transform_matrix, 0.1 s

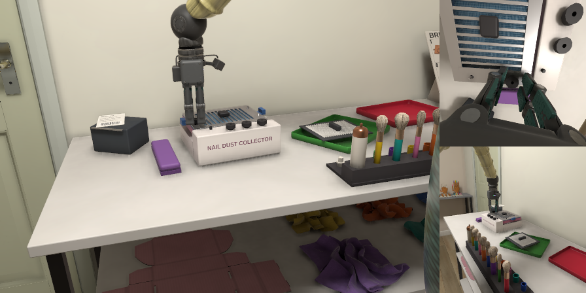R 798 99 108, 0 0 -100, -90 44 0, 32. Base. Camera -50 513 387, 81 -46 -37, -51 -86 -4
matrix: -0.444 -0.896 -0.004 0.798 -0.896 0.444 0.000 0.099 0.001 0.003 -1.000 0.108; gripper: 0.032
base: 0.000 0.000 0.000

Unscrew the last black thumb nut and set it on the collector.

matrix: -0.729 -0.684 0.004 0.798 -0.684 0.729 -0.003 0.099 -0.001 -0.005 -1.000 0.106
